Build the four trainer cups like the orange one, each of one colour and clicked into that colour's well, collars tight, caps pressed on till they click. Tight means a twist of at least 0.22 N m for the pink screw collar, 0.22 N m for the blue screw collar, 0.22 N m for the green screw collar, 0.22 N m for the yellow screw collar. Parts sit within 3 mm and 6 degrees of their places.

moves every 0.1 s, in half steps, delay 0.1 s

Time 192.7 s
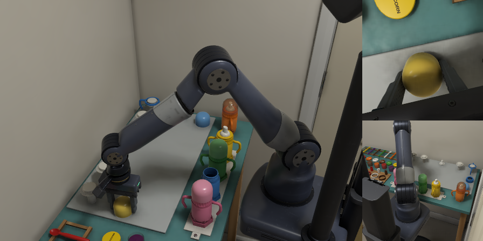C536 R452722441500600501402500522056e518610451

R507476505498494501500
R517454514498486501500
R537442530500480500500
R559442545502474499500
R574448555500474500500
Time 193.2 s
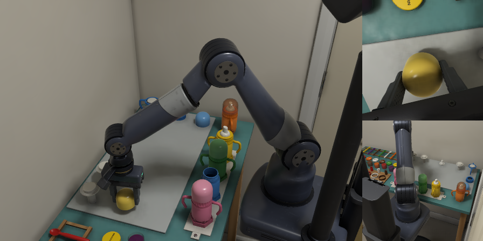C536 R455715444500600500401500513056e524605453

R577454558500474500500
R578456560500472500500
R578458560500472500500
R578460560502472499500
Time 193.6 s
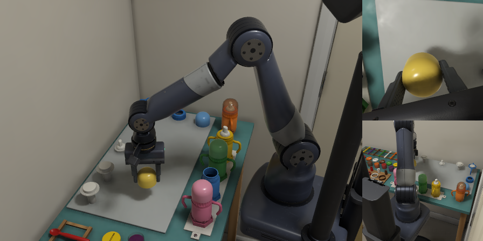C536 R471704456499600500400499492056e540594459

R577460558502472499500
R575458557501474497500
R576458559501474497500
R576458559500474500500
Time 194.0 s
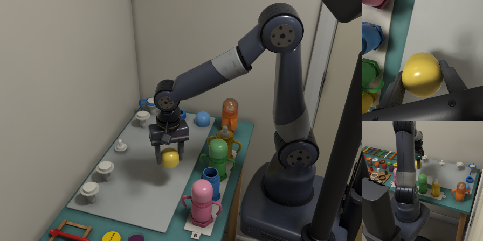C536 R488695469500600500404500472056e558588462

R578458560500472500500
R577460558502472499500
R576460559502474499500
R577462561502474499500
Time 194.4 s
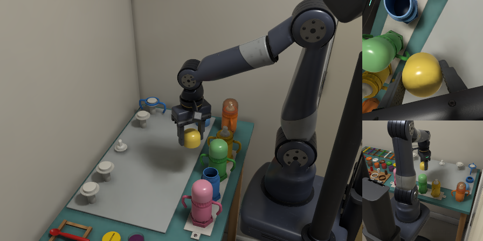C536 R505686481499600500412499453056e577585461

R577466561501472497500
R578476562501472497500
R575490562502474499500
R562514550502476499500
